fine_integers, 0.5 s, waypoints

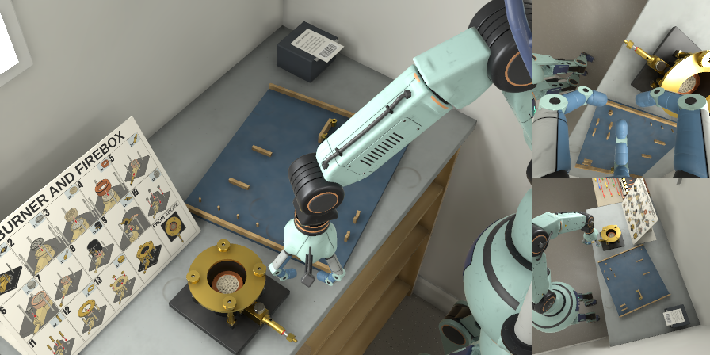R 296 343 145, 1 1 -100, 100 5 1, 43, tips 0 -30 133, 25 15 133, -26 15 133. Base. Camera -48 901 1229, 39 -49 -78, -79 -61 0
29563,34307,14549,-21659,-22716,-165,4339,0,-2964,13308,2545,1498,13250,-2586,1505,13275,0,0,0

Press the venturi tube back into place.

37256,17116,12921,-20596,-23861,-101,4394,0,-2953,13304,2555,1498,13243,-2596,1507,13268,2,0,1
